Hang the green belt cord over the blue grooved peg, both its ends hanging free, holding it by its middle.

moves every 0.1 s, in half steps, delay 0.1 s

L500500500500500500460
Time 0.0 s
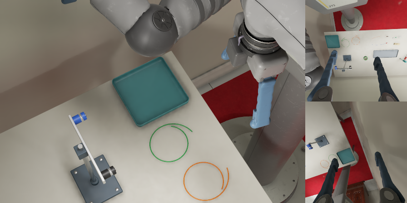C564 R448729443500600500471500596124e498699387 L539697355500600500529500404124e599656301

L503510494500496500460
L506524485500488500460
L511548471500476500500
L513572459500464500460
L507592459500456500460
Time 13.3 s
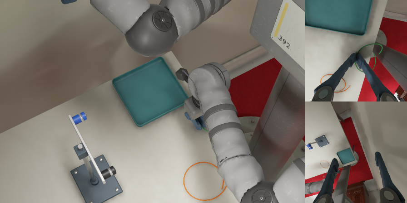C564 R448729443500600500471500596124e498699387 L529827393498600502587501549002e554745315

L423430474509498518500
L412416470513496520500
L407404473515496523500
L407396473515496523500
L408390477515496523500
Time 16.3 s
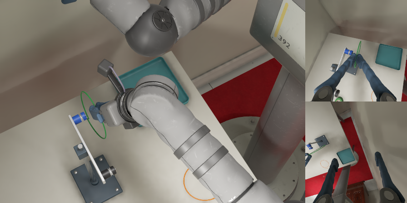C564 R448728443500600500471500596124e498699387 L466761374448580529575527560001e561724299

hold
hold
hold
hold
hold
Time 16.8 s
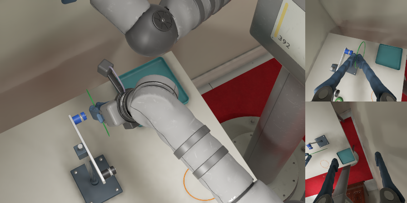C564 R448728443500600500471500596124e498699387 L466761374448580529575527560001e561724299

hold
hold
hold
hold
hold
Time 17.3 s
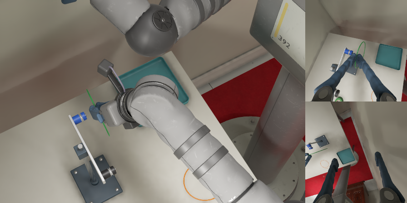C564 R448728443500600500471500596124e498699387 L466761374448580529575527560001e561724299

hold
hold
hold
hold
hold
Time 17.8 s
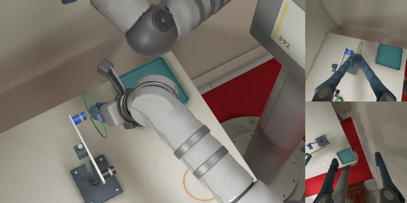C564 R448728443500600500471500596124e498699387 L466761374448580529575527560001e561724299

hold
hold
hold
hold
hold
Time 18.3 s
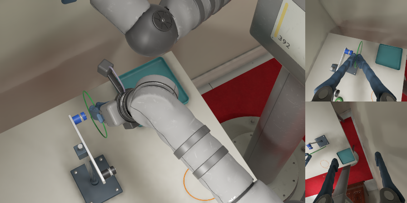C564 R448728443500600500471500596124e498699387 L466761374448580529575527560001e561724299

hold
hold
hold
hold
hold
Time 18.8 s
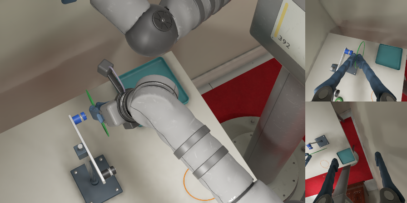C564 R448728443500600500471500596124e498699387 L466761374448580529575527560001e561724299

hold
hold
hold
hold
hold
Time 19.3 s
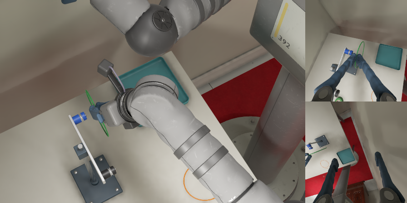C564 R448728443500600500471500596124e498699387 L466761374448580529575527560001e561724299

hold
hold
hold
hold
hold
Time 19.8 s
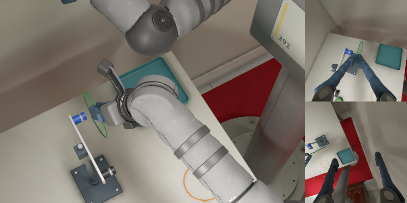C564 R448728443500600500471500596124e498699387 L466761374448580529575527560001e561724299

hold
hold
hold
hold
hold
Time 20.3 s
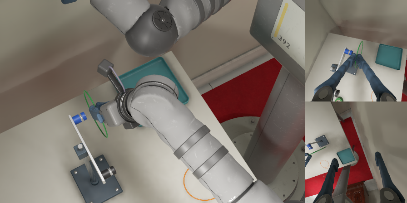C564 R448728443500600500471500596124e498699387 L466761374448580529575527560001e561724299

hold
hold
hold
hold
hold
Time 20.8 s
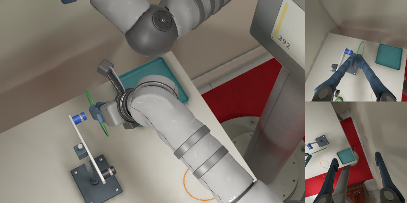C564 R448728443500600500471500596124e498699387 L466761374448580529575527560001e561724299

hold
hold
hold
hold
hold
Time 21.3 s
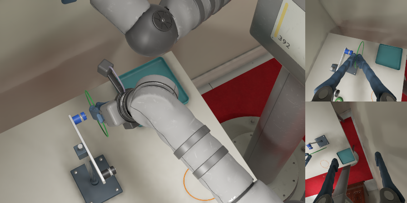C564 R448728443500600500471500596124e498699387 L466761374448580529575527560001e561724299

hold
hold
hold
hold
hold
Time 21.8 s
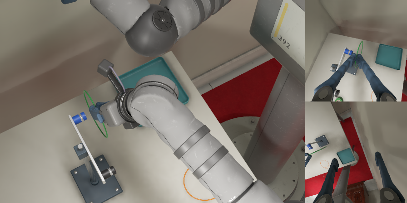C564 R448728443500600500471500596124e498699387 L466761374448580529575527560001e561724299

hold
hold
hold
hold
hold
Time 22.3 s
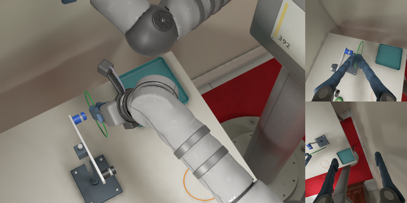C564 R448728443500600500471500596124e498699387 L466761374448580529575527560001e561724299

hold
hold
hold
hold
hold
